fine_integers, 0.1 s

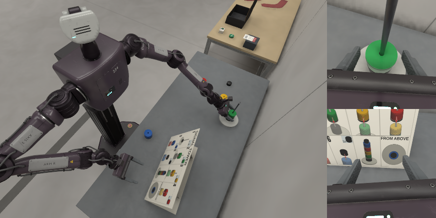R 436 -238 990, 78 24 -58, 29 -96 0, 85. L 733 455 870, 78 21 -58, 26 -97 1, 85. Base. Camera 635 -356 1937, -27 46 -85, 84 54 3
43639,-23830,99015,-26528,-3948,-13593,8464,73320,45529,86994,-26743,-3620,-13726,8473,0,0,0

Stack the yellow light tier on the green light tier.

43609,-23828,99033,-26524,-3949,-13605,8464,69648,45006,87486,-26732,-3616,-13743,8473,2,0,1
